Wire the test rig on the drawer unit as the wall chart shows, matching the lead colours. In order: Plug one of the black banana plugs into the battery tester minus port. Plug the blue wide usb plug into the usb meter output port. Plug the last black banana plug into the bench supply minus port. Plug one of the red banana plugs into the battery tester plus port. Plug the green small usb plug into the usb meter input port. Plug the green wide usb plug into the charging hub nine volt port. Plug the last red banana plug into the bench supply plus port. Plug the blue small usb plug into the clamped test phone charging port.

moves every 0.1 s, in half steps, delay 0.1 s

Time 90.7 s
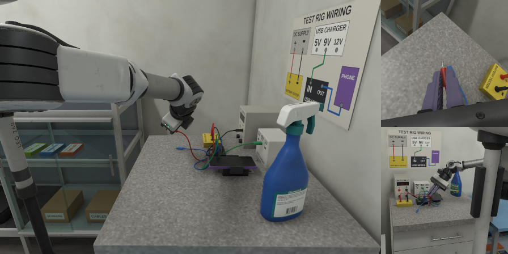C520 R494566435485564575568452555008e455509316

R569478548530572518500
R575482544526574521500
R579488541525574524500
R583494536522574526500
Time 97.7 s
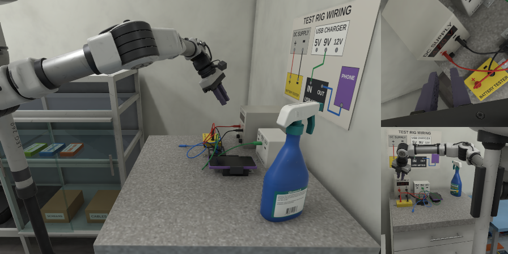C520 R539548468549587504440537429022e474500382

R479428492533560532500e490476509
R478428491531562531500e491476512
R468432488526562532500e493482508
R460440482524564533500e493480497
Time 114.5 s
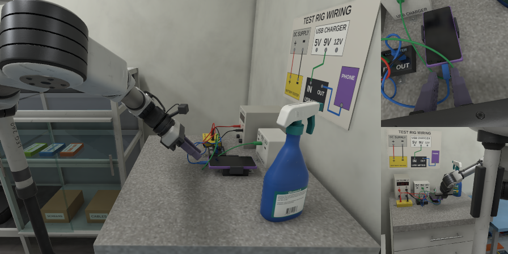C520 R510576408573568503503501400021e458501323

R501396532501484492540e482494480
R515394544501484492540e493488497
R521398553502484490540e505502508
R524402561502484490540e514500518
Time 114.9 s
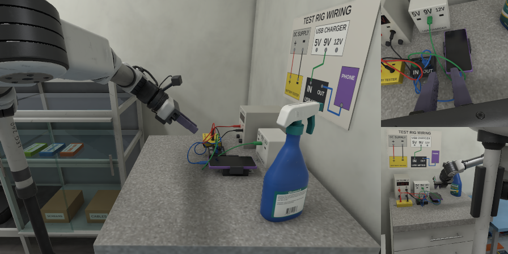C520 R510555415576564511514500401032e456500321

R525412563502486490540
R522434560501488492540
R519462552500490494540
R512484530501494496528
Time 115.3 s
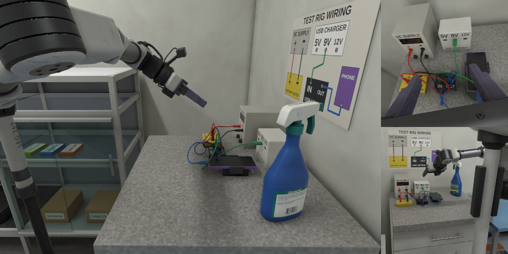C520 R514540428578559519523500403090e460497327

hold
hold
hold
hold
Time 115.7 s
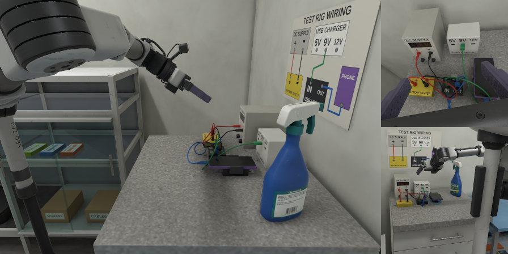C520 R515538430579558520525500403110e460497328

hold
R500500500
hold
hold
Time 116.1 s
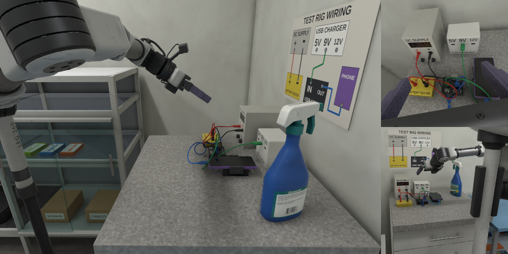C520 R515538430579558520525500403110e460497328

hold
hold
hold
hold
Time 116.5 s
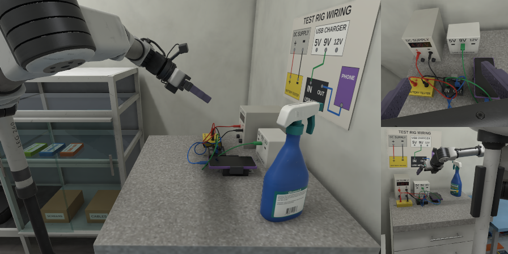C520 R515538430579558520525500403110e460497328

done
